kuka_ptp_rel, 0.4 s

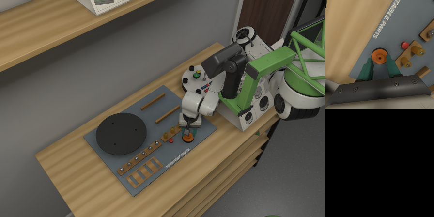R joints 24 88 -123 138 62 -70 155, 617 192 54, 0 0 -100, 57 82 0, 38. Torso joints 500. Base. Camera 53 664 1120, 55 -32 -77, -52 -85 -1

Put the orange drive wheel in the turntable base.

PTP_REL {A1 0.91, A2 -3.76, A3 -0.43, A4 -1.64, A5 -2.29, A6 -1.95, A7 -1.51}
SET_torso({t1 -1.2})
